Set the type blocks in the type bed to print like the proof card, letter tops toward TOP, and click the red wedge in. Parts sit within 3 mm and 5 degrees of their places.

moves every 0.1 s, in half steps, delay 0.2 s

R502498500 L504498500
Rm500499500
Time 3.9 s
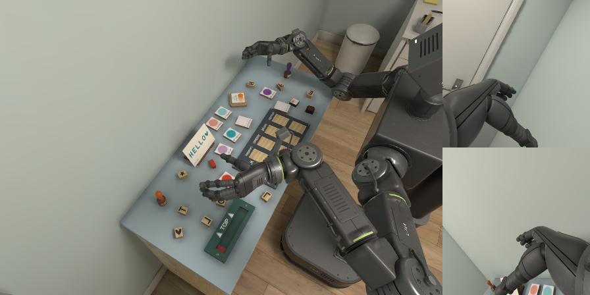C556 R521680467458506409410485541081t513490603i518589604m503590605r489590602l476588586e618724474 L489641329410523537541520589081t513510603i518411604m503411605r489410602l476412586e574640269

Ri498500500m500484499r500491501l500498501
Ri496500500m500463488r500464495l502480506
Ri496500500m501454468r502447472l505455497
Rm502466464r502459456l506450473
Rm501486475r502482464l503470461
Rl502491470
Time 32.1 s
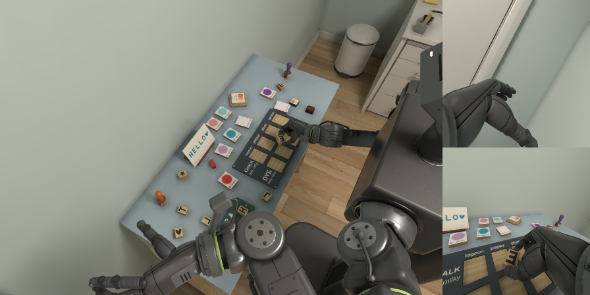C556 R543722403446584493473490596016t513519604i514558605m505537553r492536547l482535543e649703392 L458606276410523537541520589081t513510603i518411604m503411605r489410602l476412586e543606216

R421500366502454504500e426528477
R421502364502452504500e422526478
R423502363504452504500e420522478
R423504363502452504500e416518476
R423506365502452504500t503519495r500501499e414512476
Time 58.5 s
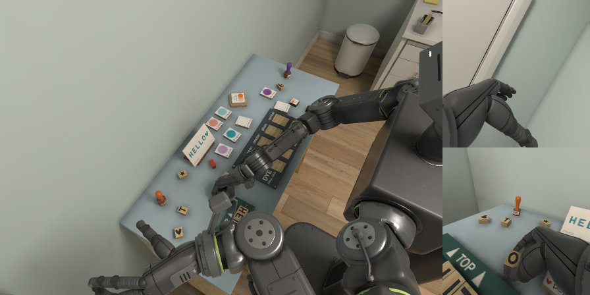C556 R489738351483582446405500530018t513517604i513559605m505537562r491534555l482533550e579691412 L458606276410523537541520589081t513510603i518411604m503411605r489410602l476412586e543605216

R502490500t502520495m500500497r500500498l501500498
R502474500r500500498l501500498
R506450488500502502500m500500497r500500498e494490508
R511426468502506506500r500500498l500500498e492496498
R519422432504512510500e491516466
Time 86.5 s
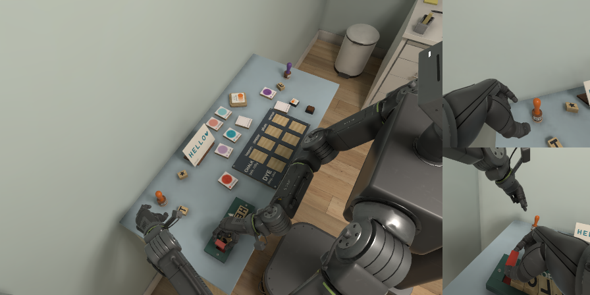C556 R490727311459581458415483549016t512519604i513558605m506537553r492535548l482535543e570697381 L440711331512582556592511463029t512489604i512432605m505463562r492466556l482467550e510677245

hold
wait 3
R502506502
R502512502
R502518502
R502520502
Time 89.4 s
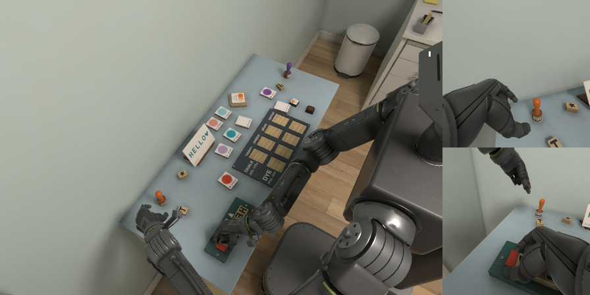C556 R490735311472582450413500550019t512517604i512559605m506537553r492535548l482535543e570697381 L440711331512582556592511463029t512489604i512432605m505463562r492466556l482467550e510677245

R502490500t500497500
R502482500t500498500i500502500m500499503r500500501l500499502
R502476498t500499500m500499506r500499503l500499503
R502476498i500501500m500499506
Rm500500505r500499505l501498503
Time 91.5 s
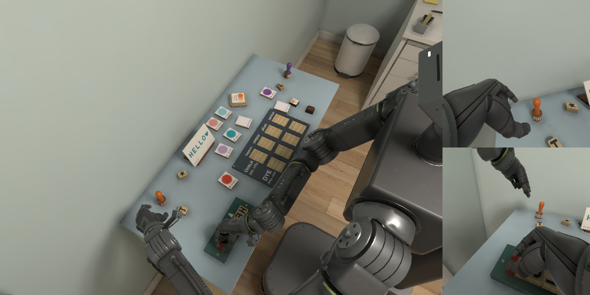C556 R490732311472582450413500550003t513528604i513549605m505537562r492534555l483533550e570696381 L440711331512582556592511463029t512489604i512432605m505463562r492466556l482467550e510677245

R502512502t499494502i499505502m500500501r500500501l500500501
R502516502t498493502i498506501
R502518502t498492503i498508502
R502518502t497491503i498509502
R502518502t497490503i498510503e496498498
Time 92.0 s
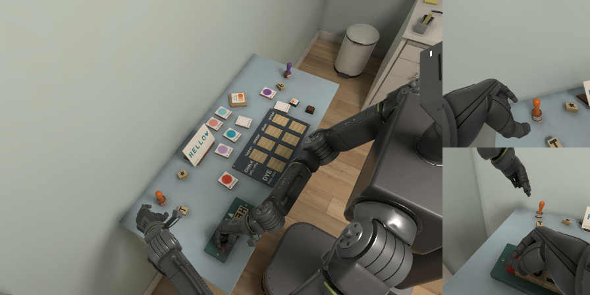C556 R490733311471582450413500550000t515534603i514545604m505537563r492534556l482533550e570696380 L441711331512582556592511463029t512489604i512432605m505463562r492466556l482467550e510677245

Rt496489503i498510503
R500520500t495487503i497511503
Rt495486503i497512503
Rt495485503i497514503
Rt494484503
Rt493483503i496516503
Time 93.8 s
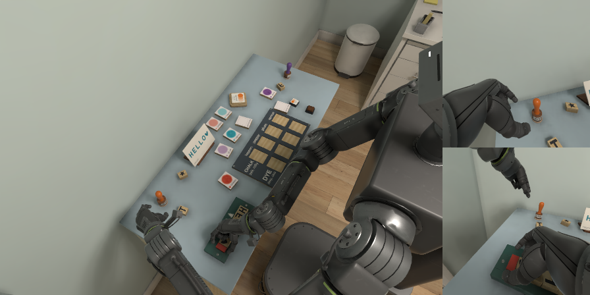C556 R490731311472582450413500550028t513512604i512568605m505537563r492534556l482533551e569696381 L440711331512582556592511463029t512489604i512432605m505463562r492466556l482467550e510677245

R504518502
R504514502
hold
hold
hold
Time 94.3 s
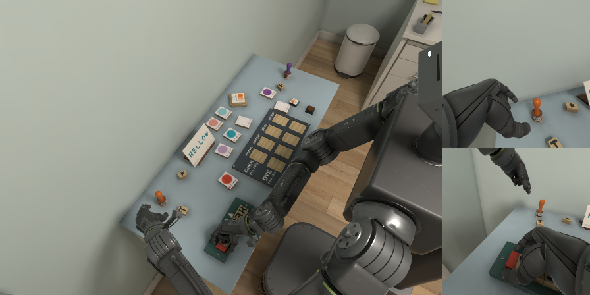C556 R490735311472582450413500550026t513513604i512566605m505537563r492534556l482533551e570697381 L440711331512582556592511463029t512489604i512432605m505463562r492466556l482467550e510677245

Rt500501500i500497500
Rt500504500i500495500
Ri500495500
Rt500504500i500495500
Rt500504500
hold
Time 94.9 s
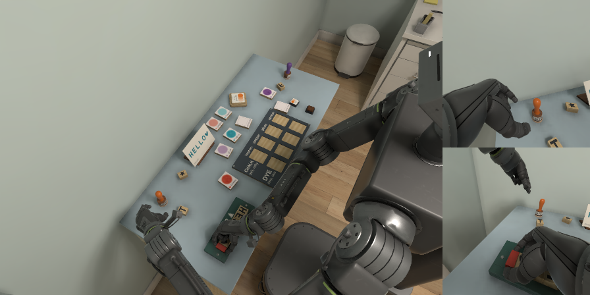C556 R490735311472582451413500550021t513516604i513561605m505537563r492534556l482533550e571697380 L440711331512582556592511463029t512489604i512432605m505463562r492466556l482467550e510677245

Ri501496500m500500499r500500499l500500499
Rt500503499i501495499m500500497r500500497l501500498
Rt500505499i501494499
R502498500i500494499m500500497r500500497l501500498
R504496500m500500497l500500498
R504494500r500501498
R504492500m500500498l500501499
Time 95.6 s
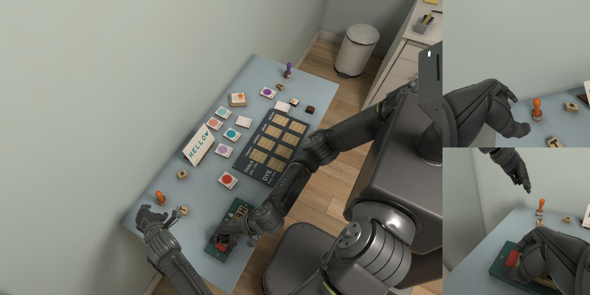C556 R490735311472582451413500550018t513518604i513559605m505537559r492534552l483533548e570697380 L440711331512582556592511463029t512489604i512432605m505463562r492466556l482467550e510677245

Rt501504500i501495499l500501499
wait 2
Rt501505499i500494499
Rt501507499i500492499r500500499l500500499
Ri501491498m500500499
Rt502508499i502490498r500501498l500501499
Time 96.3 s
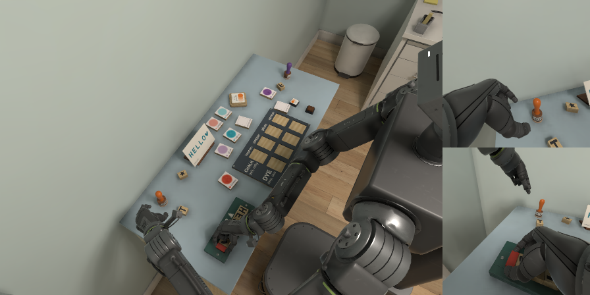C556 R490735311472582450413500550017t512519604i512560606m505537556r492535550l482534546e571697381 L440711331512582556592511463029t512489604i512432605m505463562r492466556l482467550e510677245

Rt502506499i502492498
Rt502505499i501494499
Rt501504499m500500501r500500501l500500501
Rt500502500i500497500
R502498500t500501500i500499500m500500499r500500499l500500499
Rt500499500i500501500m500500499r500500499l500500499
R502498502t500498500
Rt500498500i500502500
R502496502t500497500i500503500
R504488502t501492500i501508500m500500503r500500502l500500501
R504472502t501489500i501511500m500500505r500500503
R506448506502502502500m500500505r500500503l501498503e484486516
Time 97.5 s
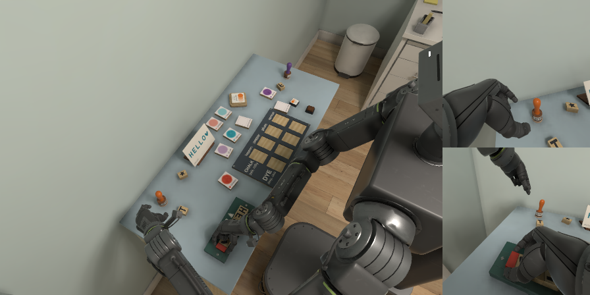C556 R490734311472582450413500550023t512515605i512564606m505537555r492535549l481534545e570697381 L440711331512582556592511463029t512489604i512432605m505463562r492466556l482467550e510677245

R512420516504504504500t500496500m500500504r500500503e471472535
R521402530506506508500l500500502e471468547
R531396545506510512500l500500502e485476552
R537410549508510514500r500500501e497486548
R535430541506510514500e532522515
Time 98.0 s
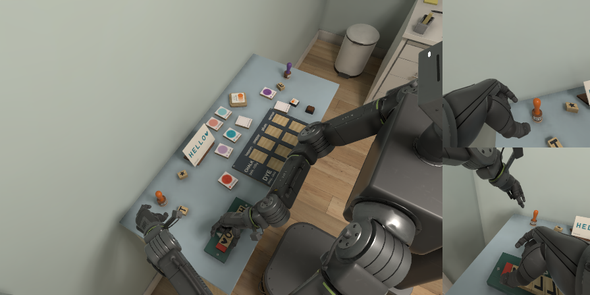C556 R492721314468582453415497552037t513506605i513573606m505536562r492535553l482533548e567693385 L440711331512582556592511463029t512489604i512432605m505463562r492466556l482467550e510677245

R525458532506508510500r500499501l500500501e554546483
R514480520e549544473
hold
Rr500499501
hold
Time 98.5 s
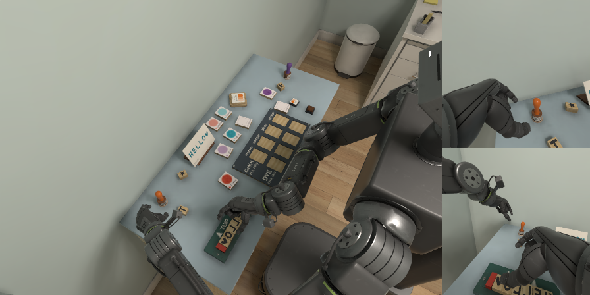C556 R497709321460581458418489556037t513506605i513573606m505536562r492534555l482533550e573697388 L440711331512582556592511463029t512489604i512432605m505463562r492466556l482467550e510677245

hold
hold
hold
hold
hold
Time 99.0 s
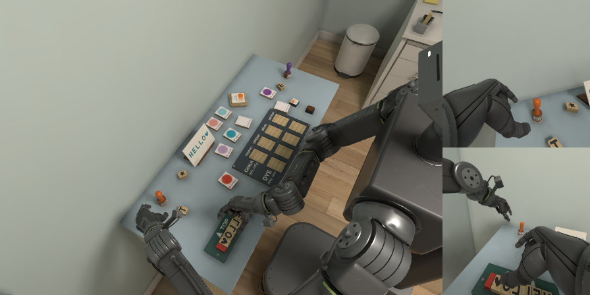C556 R497709322459581458419488557037t513506605i513573606m505536562r492533556l482533550e574698388 L440711331512582556592511463029t512489604i512432605m505463562r492466556l482467550e510677245

hold
hold
hold
hold
hold
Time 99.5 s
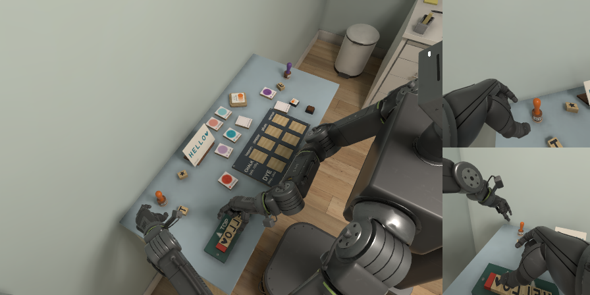C556 R496709322459581458419488557037t513506605i513573606m505536562r492533556l482533550e574698388 L440711331512582556592511463029t512489604i512432605m505463562r492466556l482467550e510677245

done
